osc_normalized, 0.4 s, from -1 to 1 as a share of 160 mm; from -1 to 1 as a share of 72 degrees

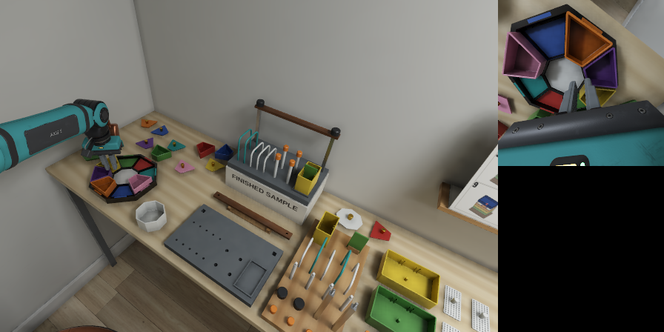R 692 37 71, 1 0 -100, -30 95 0, 15. Base. Camera 45 -512 764, 73 5 -68, 13 -99 7

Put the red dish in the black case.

[0.400, -0.483, 0.012, 0.010, -0.066, -0.208, 0.18, 0.000, 0.000, 0.000]
